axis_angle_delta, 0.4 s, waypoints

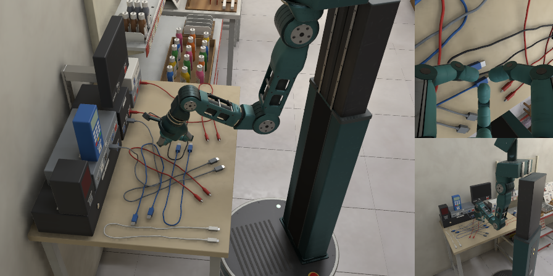R 416 -122 70, -11 -46 -88, -88 -37 30, 17, tips 0 -17 136, 14 8 136, -15 8 136. Base. Camera 654 1071 1220, -21 -69 -69, -96 28 1

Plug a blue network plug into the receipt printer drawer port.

position: 0.0 3.4 -2.4; rotation: -0.15 -0.23 -0.96 18.7; thumb: 0.0 0.0 0.0; index: 0.0 0.0 0.0; middle: 0.0 0.0 0.0
base: 0.0 0.0 0.0
